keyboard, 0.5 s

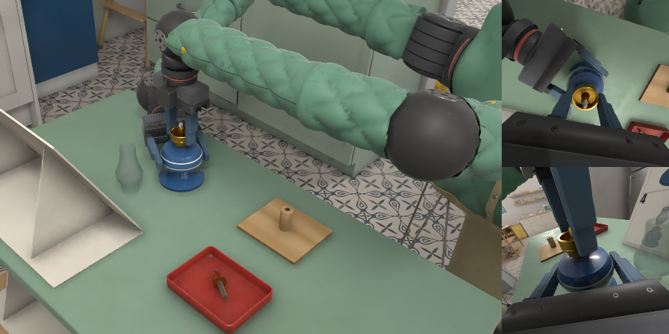R -98 705 974, 37 18 -91, -93 0 -37, 88. L -100 648 980, 0 100 0, 76 0 -65, 43. Camera 761, 4 59 80, 100 -6 0

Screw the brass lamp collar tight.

R> x14 L> a1 e35 x11
